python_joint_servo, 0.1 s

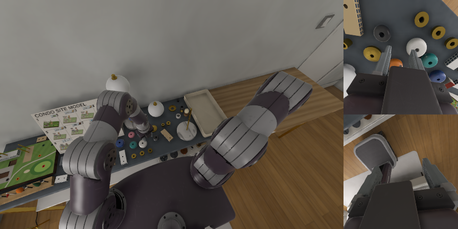R joints 68 6 57 116 -15 1 -38, 140 -389 140, 0 -1 -100, -26 -97 1, 94. L joints -28 49 27 89 0 14 -131, 402 5 66, 1 0 -100, -35 94 -1, 42. Torso joints 771. Base. Camera 8 -27 874, 52 -19 -83, -34 -94 0
right.servo_j([1.190, 0.097, 0.998, 2.029, -0.269, 0.011, -0.663])
right.gripper.move(0.094)
left.servo_j([-0.490, 0.852, 0.477, 1.554, 0.004, 0.249, -2.293])
left.gripper.move(0.042)
torso.move(0.771)
base.move(0.000, 0.000, 0.000)

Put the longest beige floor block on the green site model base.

right.servo_j([1.189, 0.091, 1.003, 2.029, -0.269, 0.011, -0.662])
left.servo_j([-0.488, 0.851, 0.477, 1.555, 0.008, 0.247, -2.299])
base.move(0.000, -0.045, 0.001)
